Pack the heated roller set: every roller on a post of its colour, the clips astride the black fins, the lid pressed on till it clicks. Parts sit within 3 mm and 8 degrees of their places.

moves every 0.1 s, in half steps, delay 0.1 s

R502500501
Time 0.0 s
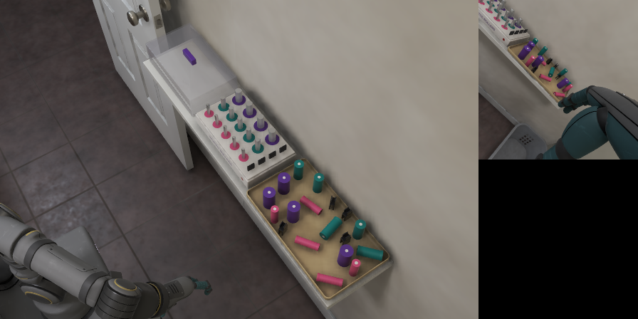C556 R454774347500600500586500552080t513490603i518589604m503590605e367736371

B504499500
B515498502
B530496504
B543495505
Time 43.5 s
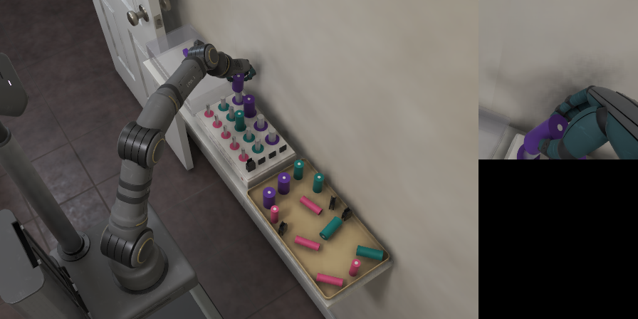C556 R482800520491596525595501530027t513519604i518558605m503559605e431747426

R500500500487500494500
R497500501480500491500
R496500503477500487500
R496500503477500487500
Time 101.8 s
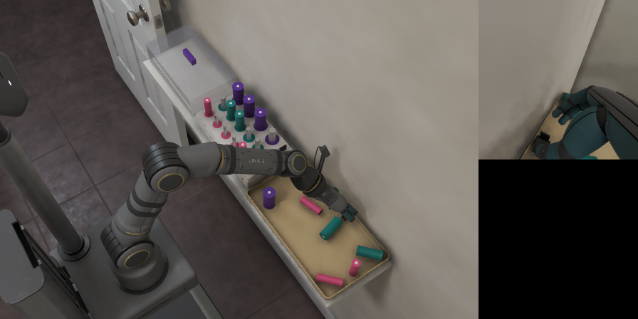C556 R550817423542587528555500416040t512513605i518566605m503565605e446746410

hold
hold
R505522503t500503500i500497500m500497500
R510542507t500505500i500495500m500495500
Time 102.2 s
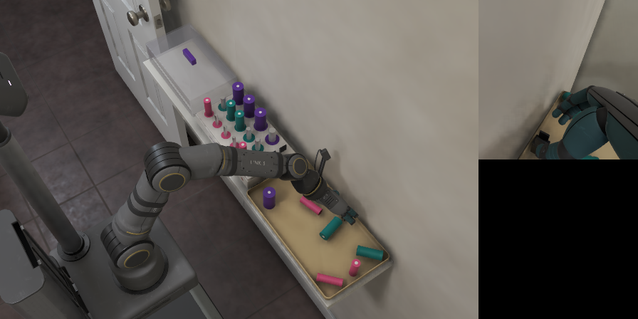C556 R551819422542586528555500416040t512513605i518566605m503565605e446746411

R512554508t500505500i500495500
R512552508t500505500i500494500m500495500
R509536504t500505500i500494500m500495500
R505522503t500505500i500494500m500495500
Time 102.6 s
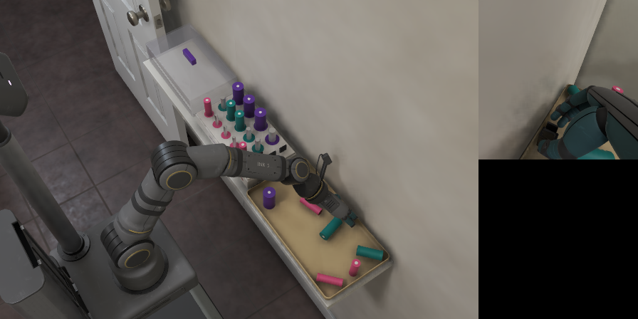C556 R552825423542587528555500416029t513518605i518560605m503560605e449749413

Rt500505500i500494500m500495500
Rt500505500i500494500m500495500
Rt500505500i500494500m500495500
Rt500505500i500494500m500495500
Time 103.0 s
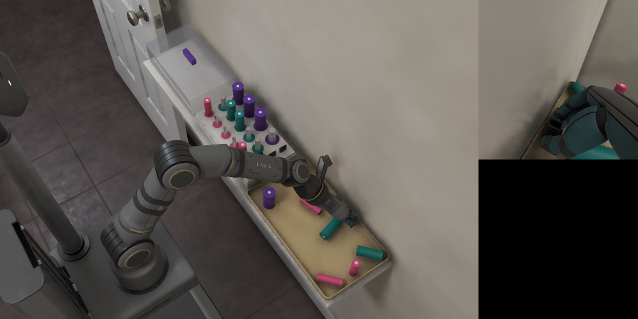C556 R553828424542586528555500416016t513524605i518552606m503553605e450750414

Rt500506500i500494500m500495500
Rt500501500i500499500m500495500
Rt500507498i500496498m500499499
R500500500t501512496i499493497m501498498
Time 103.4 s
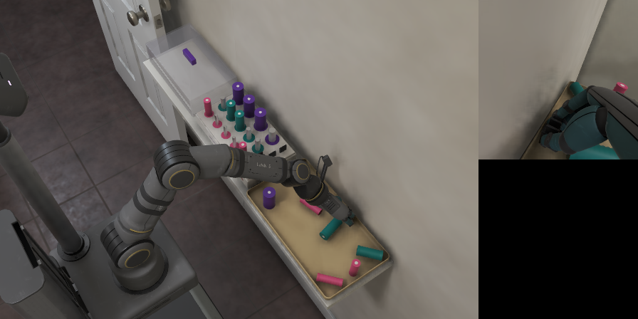C556 R553828423542586528555500416011t513525606i518549606m503549606e450750414

Rt501517494i499490496m501497498
hold
Rt501514495
hold
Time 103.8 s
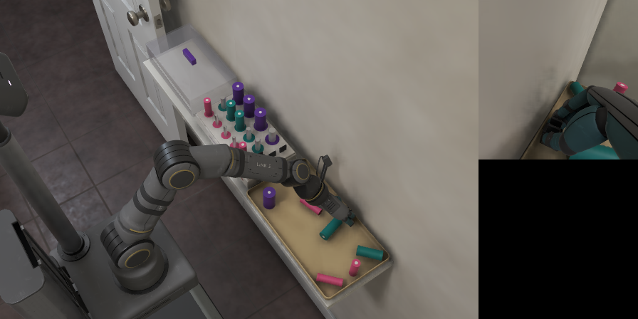C556 R553828424542587528555500416009t512528605i518549606m504550605e450750414

R500494500m500495497
R501472498
R497444501
R485420517
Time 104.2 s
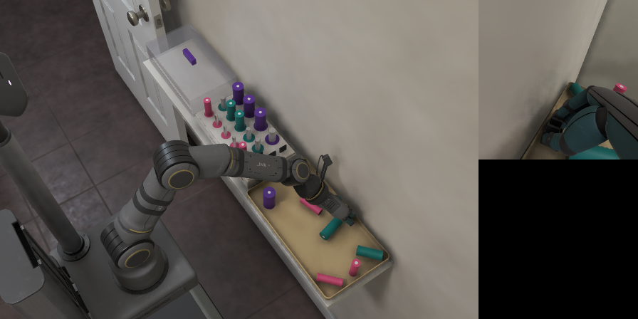C556 R553826423542587527555500416009t512528604i517549606m504550605e450750414

R466410539
R444420567498502499500
R428436588
R418454601
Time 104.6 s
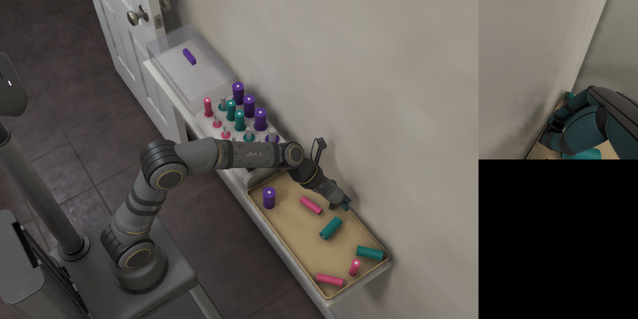C556 R547814430542586527555500416009t512528604i517549606m504550605e444746412

R412466607498502499500
R412474609
R411480611
R411484611498502499500t503514495m500496499
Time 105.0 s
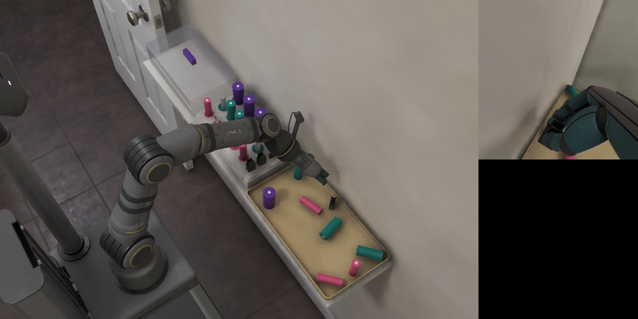C556 R534808446543586526554499416009t512528604i517549606m504550605e437743413

R411488611
R414494603
R423500594
R439508573499502502500
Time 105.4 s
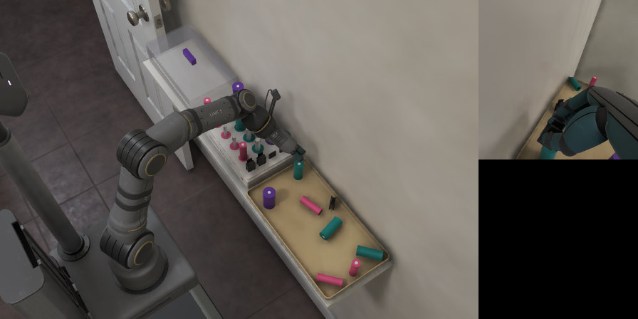C556 R520807462544586525553498415009t513528604i517549606m504550605e433743417

R458516551
R476516528
R490510513500500500500
hold
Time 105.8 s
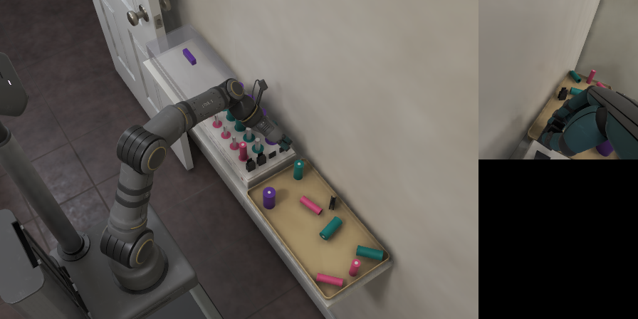C556 R513809470543587524552498415009t513528604i517549606m504550605e432744421

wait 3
R501500498
hold
hold
R501500498
hold
Rt501514495
R501500498
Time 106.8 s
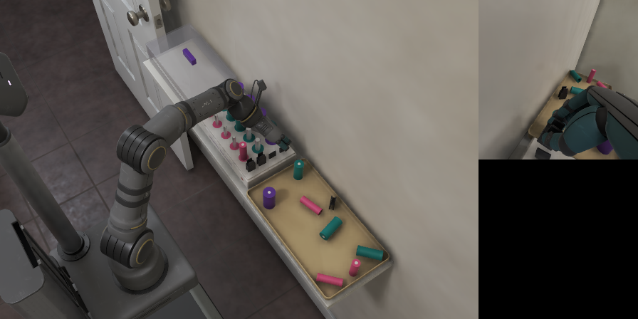C556 R513809471544587524552497415009t513528604i517549606m504550605e432744421

hold
hold
R502502501497500507500
R502506505491500514500
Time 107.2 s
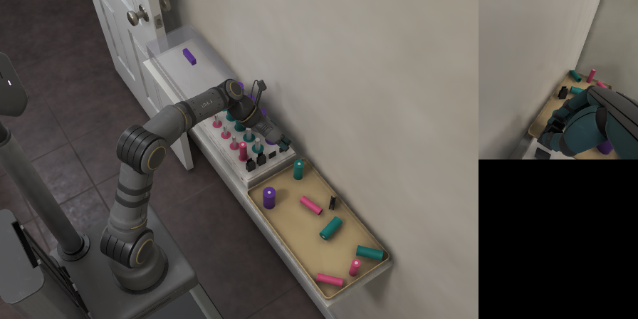C556 R513809470544587524552497415009t513528604i517549606m504550605e432744421

R501508507488500521500
R502508510487500523500
R501508507489500519500
R501506507491500515500
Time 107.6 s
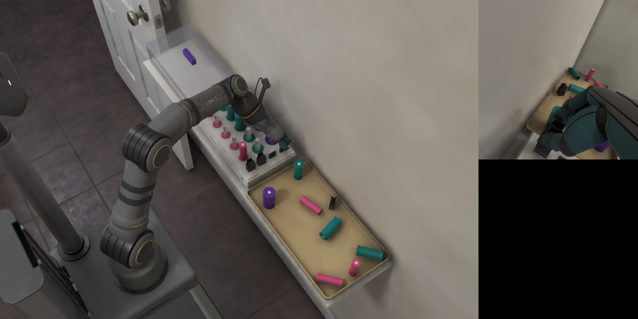C556 R513810471535592519552497415009t513528604i517549606m504550605e434746424

R501510503
R501512503e514510504
R500512500
hold
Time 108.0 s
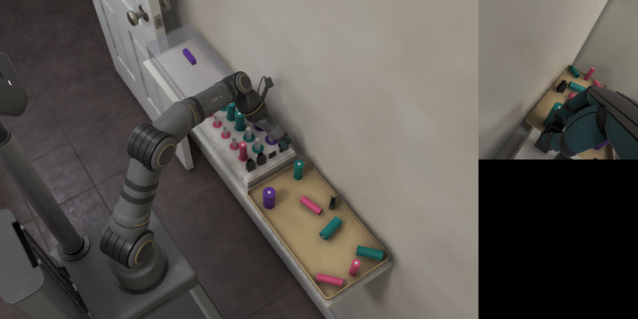C556 R513812472530594516553497415009t513528604i517549606m504550605e436748426

hold
hold
hold
R501508498499502502500t502521492i499485493m500494497
R501516498t503528488i499480491m500491496
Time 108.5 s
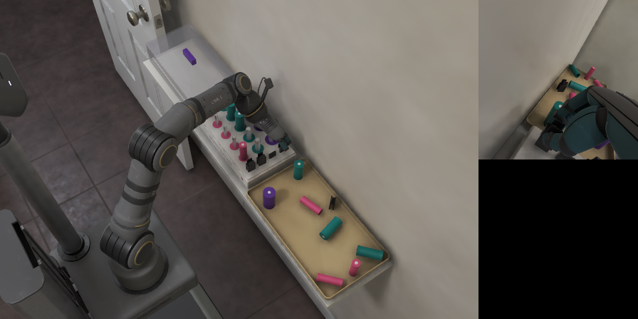C556 R512813472530594516553497415009t513528604i517549606m504550605e437749425

R501526498t503528487
R501534498i500480491
R501540498499502502500
R500542500498502504500
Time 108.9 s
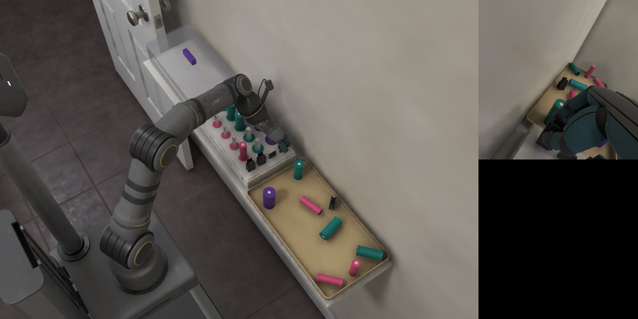C556 R512815472530594515552497415008t513529604i517549605m503549604e438749426

R503540499
R503534499
hold
hold
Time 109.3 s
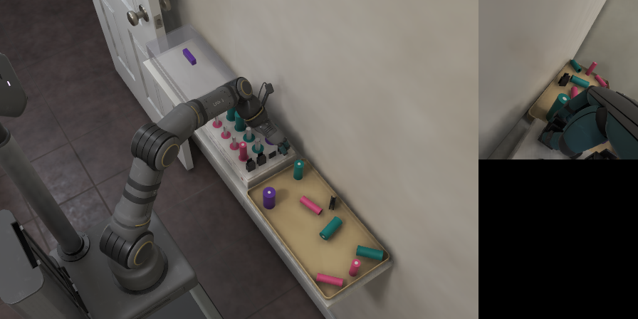C556 R512818472529594515551498414008t513528604i516549605m503549604e438750427

hold
R503510499t501515495i500490496m500496498
R503500499t499500500i500499500m500499500
R502496501500500500500t500499500i500501500m500501500
R502490501t500499500i500502500m500502500
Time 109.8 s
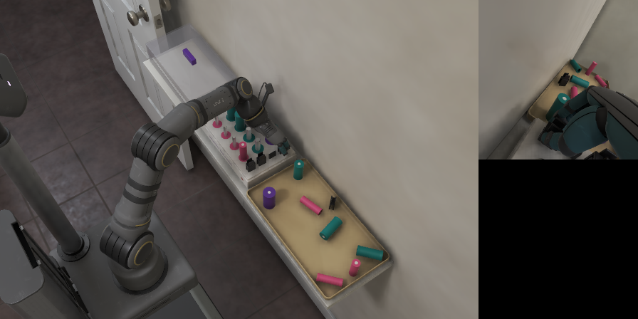C556 R512818472529595515551498414010t514527604i516549606m503549604e438750427

R500466500t500499500i500502500m500503500
R501436498t500498500i500502500m500503500
R506406492502496501500t500492499i500510499m500508500
R516396479502490501500t500493500i501509500
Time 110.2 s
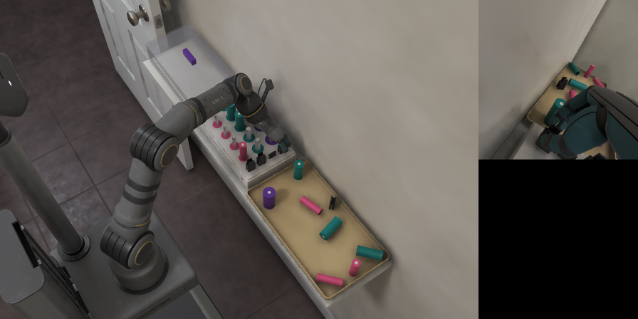C556 R512813472530594515552497414015t513525604i516552606m503553605e438749426

R538418452502478501500t499495500i501506500
R560454424500466500500i501502500
R576486403500456500500m501501501
R583506393502450501500
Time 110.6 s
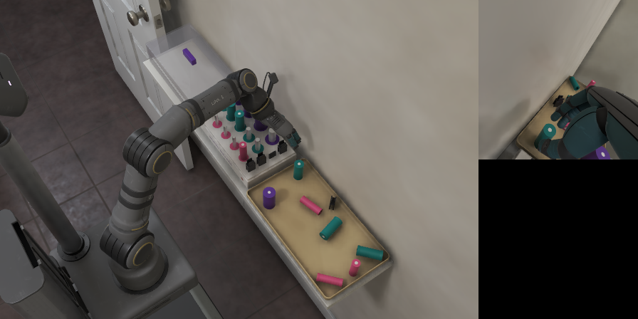C556 R518801465527594519561498421028t513519604i517560605m503559605e436745420

R585520390502448501500
R585528390502448501500
R586538392502448501500
R581546397502448501500
